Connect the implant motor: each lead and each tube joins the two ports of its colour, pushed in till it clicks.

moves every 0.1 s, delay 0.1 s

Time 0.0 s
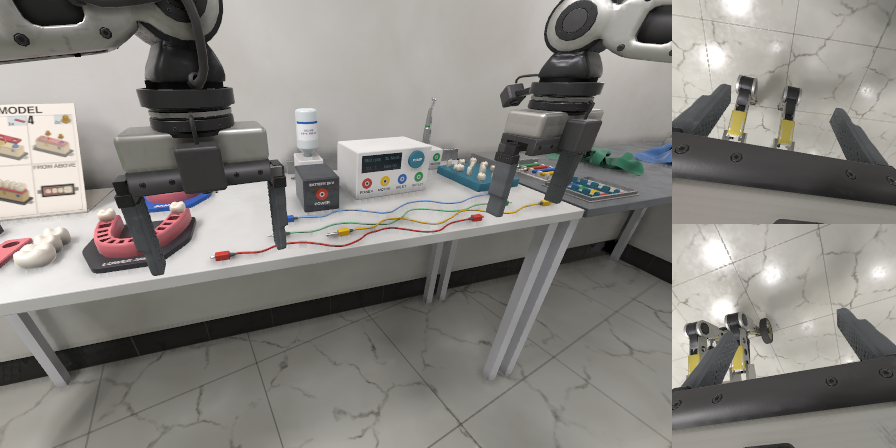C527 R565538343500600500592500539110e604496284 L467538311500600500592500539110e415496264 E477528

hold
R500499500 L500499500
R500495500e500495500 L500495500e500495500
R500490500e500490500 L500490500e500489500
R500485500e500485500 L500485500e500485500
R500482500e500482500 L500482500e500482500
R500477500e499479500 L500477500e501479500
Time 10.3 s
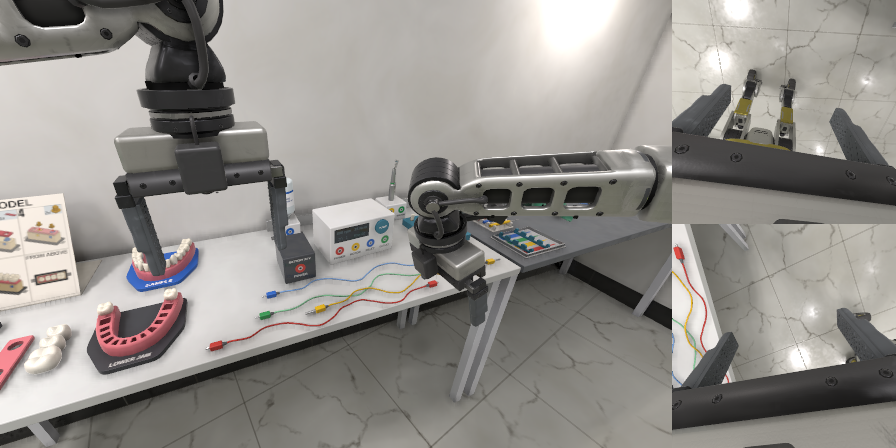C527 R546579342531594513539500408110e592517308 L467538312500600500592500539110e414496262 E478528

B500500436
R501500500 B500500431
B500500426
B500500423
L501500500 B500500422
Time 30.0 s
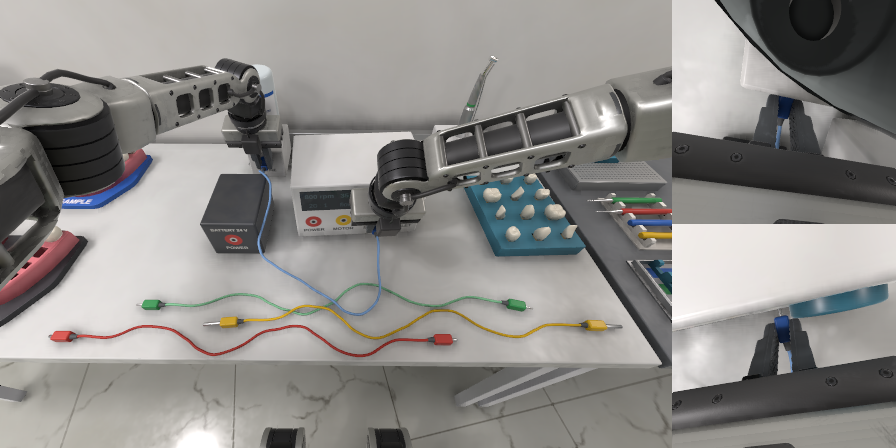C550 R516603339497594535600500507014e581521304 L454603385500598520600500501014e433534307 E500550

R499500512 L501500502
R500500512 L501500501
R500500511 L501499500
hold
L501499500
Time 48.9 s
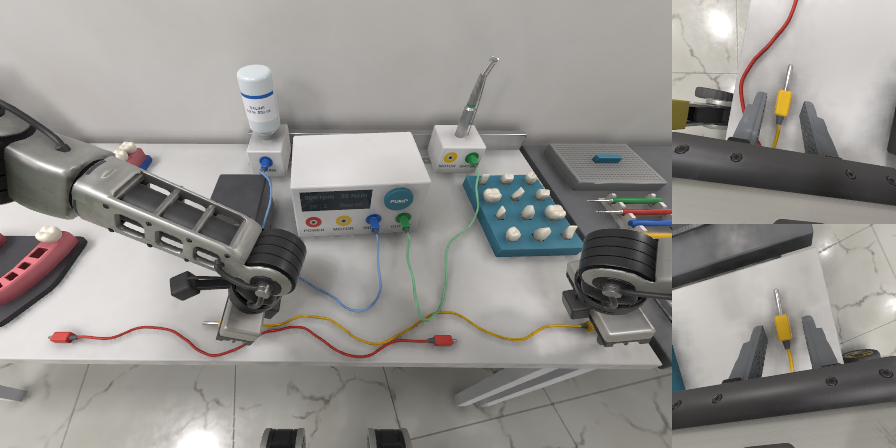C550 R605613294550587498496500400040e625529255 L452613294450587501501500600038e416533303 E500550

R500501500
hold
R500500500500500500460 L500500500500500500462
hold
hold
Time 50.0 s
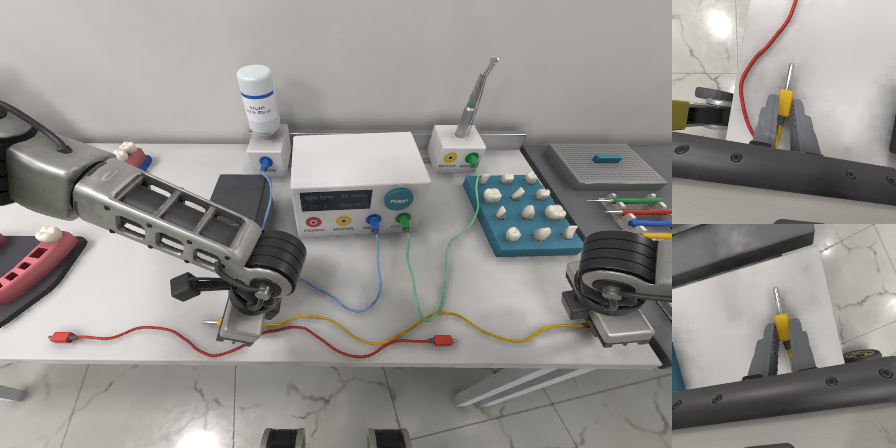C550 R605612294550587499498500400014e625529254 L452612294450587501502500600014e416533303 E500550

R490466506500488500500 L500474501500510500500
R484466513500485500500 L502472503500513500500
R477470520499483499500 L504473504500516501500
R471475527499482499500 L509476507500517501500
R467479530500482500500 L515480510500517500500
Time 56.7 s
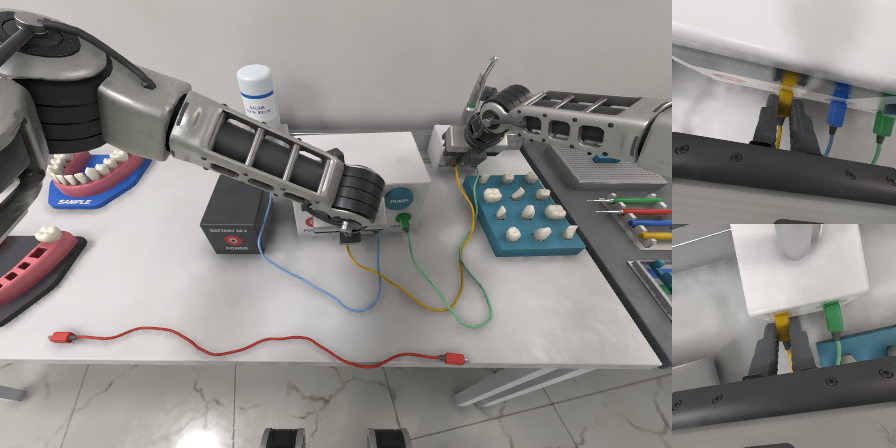C550 R567603389500587549600500501014e591532298 L501603338497587549600500507014e439522308 E500550

hold
hold
hold
R501497497500501500500 L500497500
R501491494500502500500 L500489500
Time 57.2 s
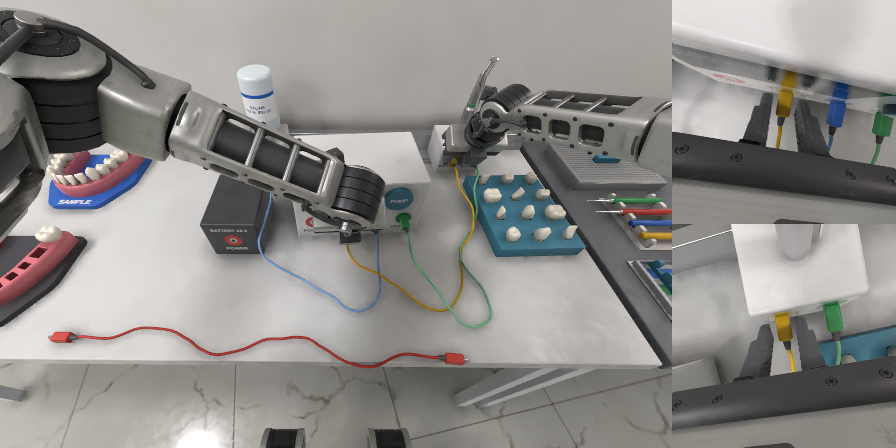C550 R567603389500587549600500500026e591532298 L501603338497587550600500507026e439522308 E500550

R501481489500505500500 L498479499500499500500
R501471482500510499500 L494471497500498500500
R500467474500514499500 L485472494500495500500
R497470468501517499500e515476489 L473480489500490500500e481483496
R494476463501518499503 L462491485499486499503e476489495
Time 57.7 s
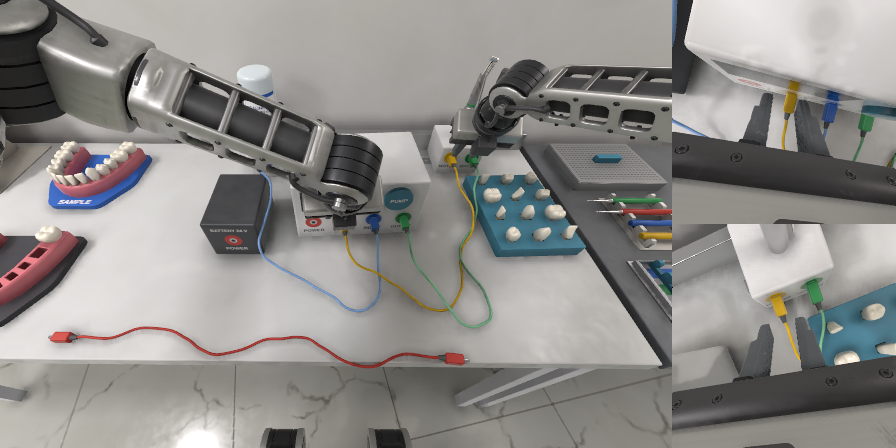C550 R567590380509586549599500483026e598524294 L496591336494586550599500513026e435514307 E500550

R491481458500519499500 L454500482499483499500e471495494
R489484455500519499503 L450505480499482500500
R489485455500519499500 L450505479499482500500
R489485455500519499500 L450505479499482499500
R489485454500519499500 L450505479499482499500
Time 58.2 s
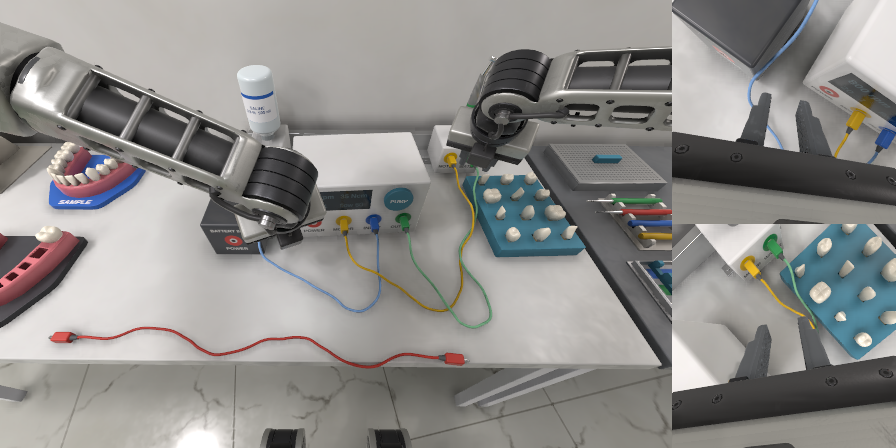C550 R562580356527585545587499450032e603516290 L471591326480587544590499543029e418512303 E500550

R488486453500519499504 L450505479499482500504
R488488454500519499500 L450505479499481500500
R489494455500519499500e491494507 L450505479499481500500
R488503455499518500500e488498509 L450505479499482500500
R488513455499518500500e484499512 L451505478499482499500
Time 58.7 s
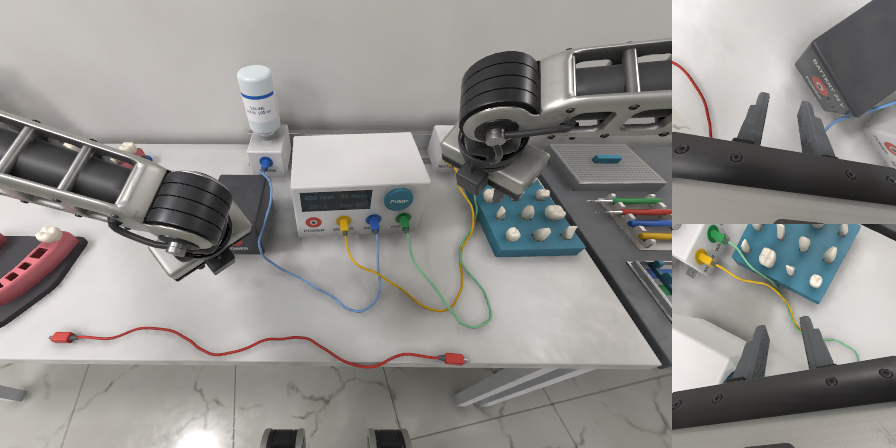C550 R556574331542584534564499423036e601512291 L443594314467588534570498572033e398514293 E500550

R488520456500519499500e479498515 L451505478499482499500e460514461
R489523456500519499503e475500517 L451505479499482500503e462520454
R489525456500519499500e474499516 L451506478499482500500e465518451
R489525457500519499500e474506516 L452505478499482500500
R488524457500519499500e477517515 L452505478499482500500
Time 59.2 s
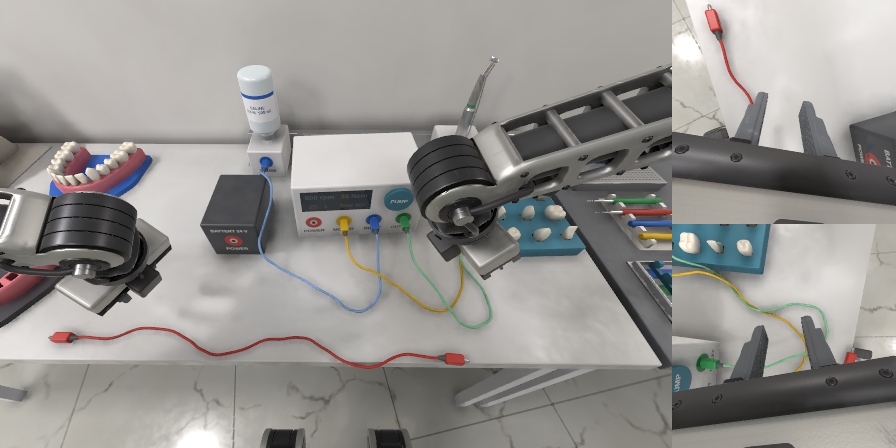C550 R550585307553583518534499406039e589511299 L416597301460589520541499591036e377521270 E500550

R488524457500519500500e478522513 L451505479500482500503
R488524457501519500500e479526511 L451505478499482500500e487510443
R490525461501518499500 L457508480499483499500
R492527469500516499500 L466513484499485499500
R494525480500513500500 L477515489500488500500
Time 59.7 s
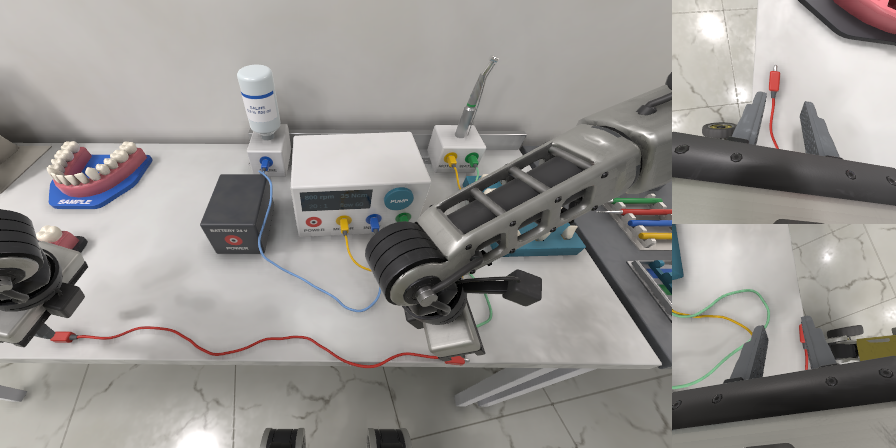C550 R544599285557582500500500400039e577524305 L391600290457590504509500600039e368526240 E500550

R497520490500508500500 L488515494500493501500
R499512496 L496510498500497501500
R499505499 L500504500
hold
L500500500
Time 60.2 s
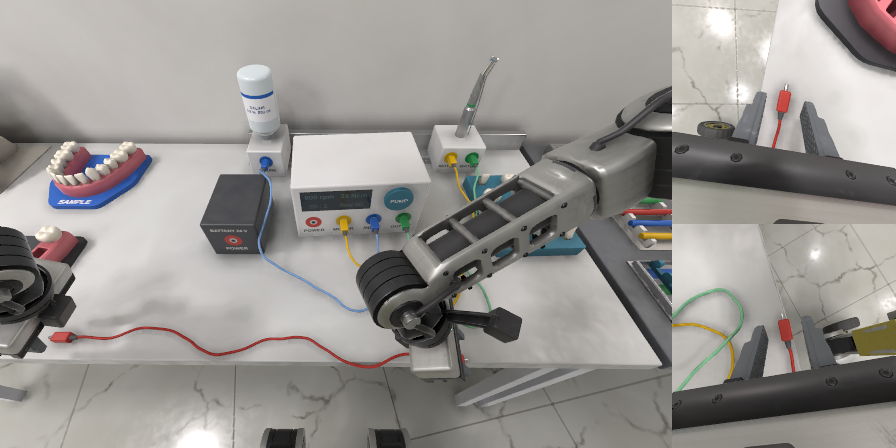C550 R543606281557582494490500400039e574532306 L387606287456590500500500600039e368527237 E500550

hold
R500502501 L500503501500500499500
R500507501 L500508501
R500512501 L499513501
R500516501 L499517501499500499500
R500515500 L500516501
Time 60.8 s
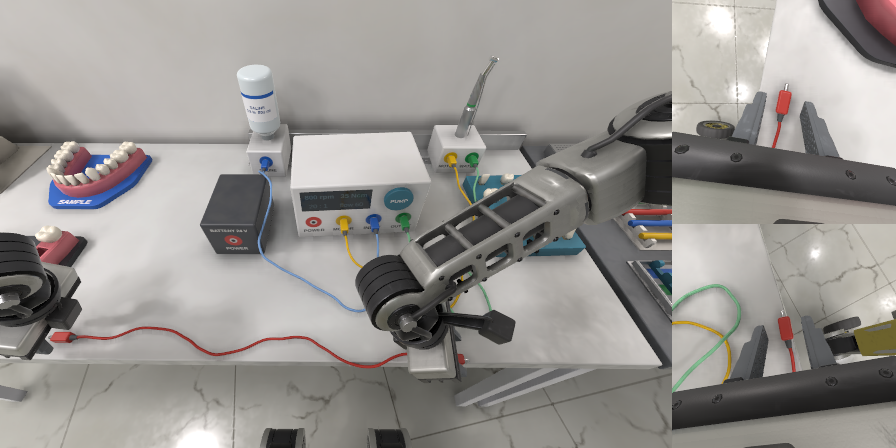C550 R543610281557582494490500400039e574534306 L386610288457590500500500600039e368527239 E500550

R500510500 L500510501
R500505500 L500505500
hold
hold
R500500500500500500462 L500500500500500500461
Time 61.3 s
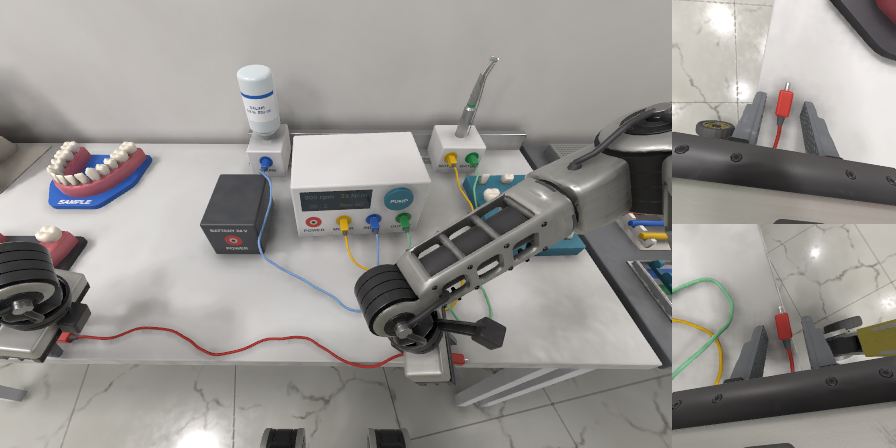C550 R543614281557582494490500400039e573537305 L386614288458591499500501600039e368527242 E500550

hold
hold
hold
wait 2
R500494500500499500500 L500495500500501500500
R500488501500497500500 L501489500500502500500
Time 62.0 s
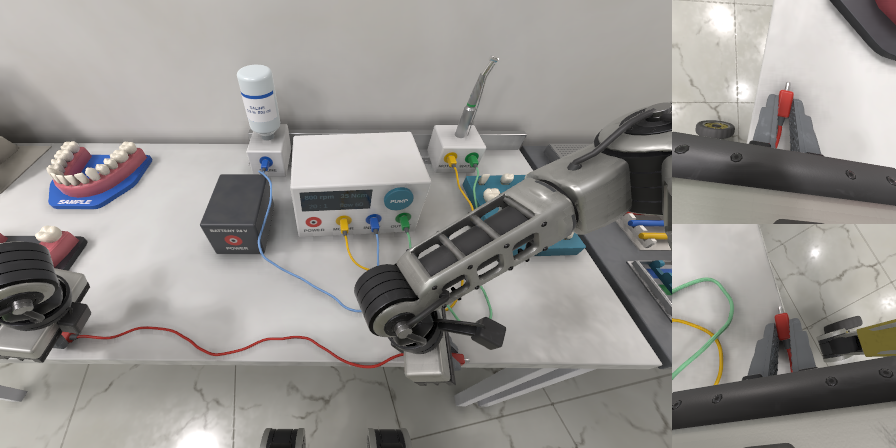C550 R543614281557582494490500400014e573537305 L386614288458591499500501600014e368527242 E500550

R499482502500493500500 L502483502501506500500
R497478503500489500500 L503479504500509500500
R493479508500485500500 L509481507500512500500
R488484512500483500500 L514486511500515500500
R483489515500482500500 L519491515500516500500
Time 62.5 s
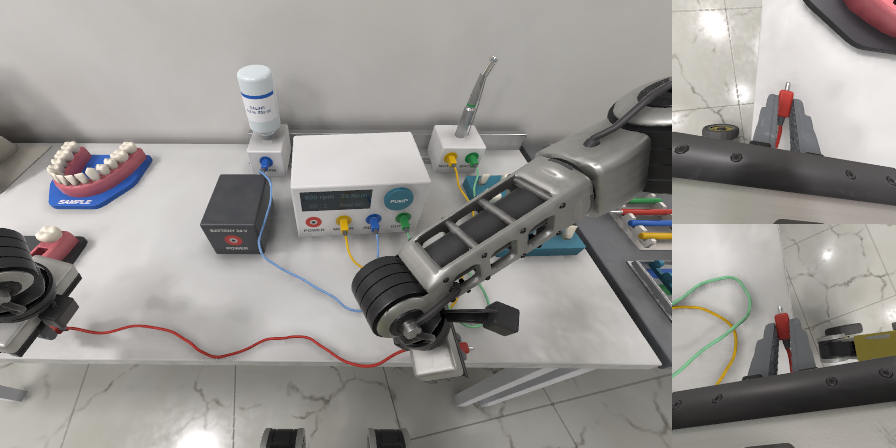C550 R541604283557582504507500400014e571530307 L388605290458591505513500599014e368527237 E500550

R480491517500482500500e476483505 L523494518500516500500
R479492517500483500500e473477504 L525496518500517500500
R479492517500483500500e477481502 L525496518500517499500
R479492518500482501500 L525496517500516499500
R479491518500482501500 L526495517500516500500
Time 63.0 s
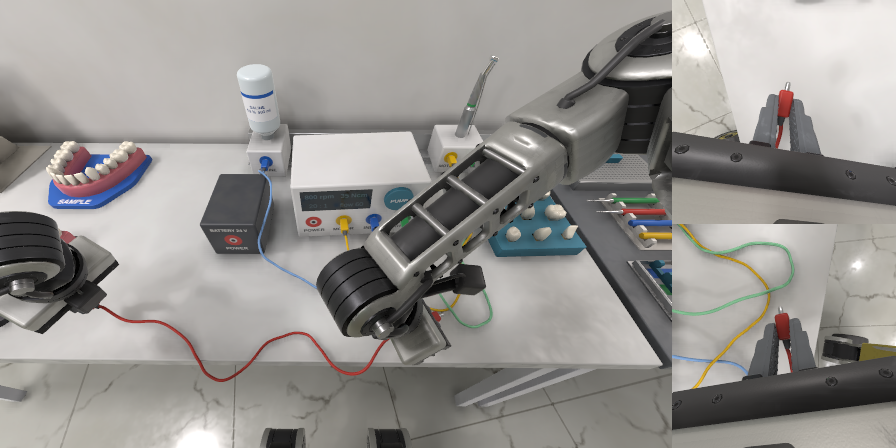C550 R531598292553582522539500408014e559521309 L401601299462591518543500590014e369525247 E500550

R478492517500482500500 L526495518500516500500
R478492517501482500500 L525496517500516500500
R478493517500482501500 L526496515500516500500
R478495517500482501500 L527496513501516499500
R478499517500483500500 L528496509500516499500
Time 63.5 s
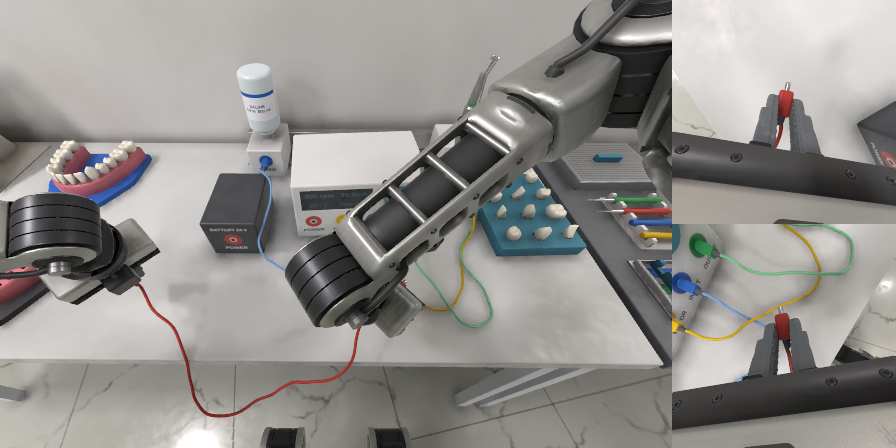C550 R519594301542582539568500427014e553515308 L415599308469591528568501573014e372524260 E500550

R478502517500483500500 L529495505500517500500
R478505517500482500500 L530495503500517500500
R477506516501482500500e495504501 L530495502500516500500
R477507516500482501500e495506500 L530495501500516499500
R477508516500482501500e496503500 L531495501500516499500
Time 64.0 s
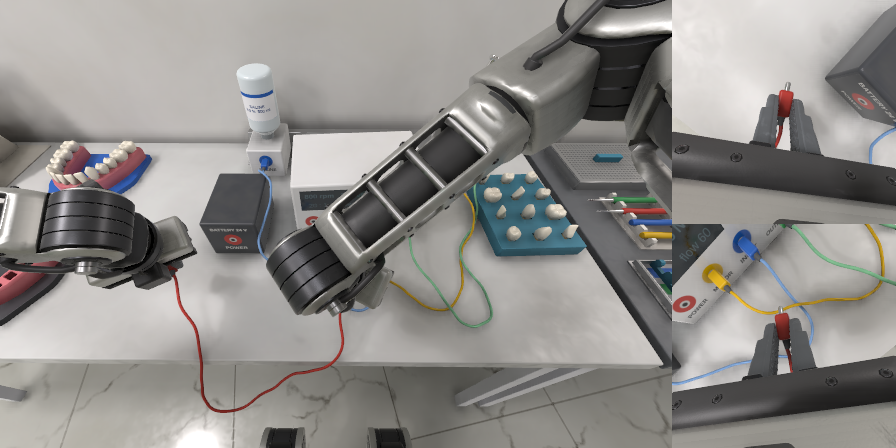C550 R506595311527582551589500454014e549514308 L431596311480591537588500548014e377523270 E500550

R478508516500482500500 L530496500500516500500
R477507515500482500500 L529497501500516500500
R477506516500482501500 L524502503500516500500
R478507516500483501500 L519508504500516500500
R480508516500485500500 L512515506500514499500
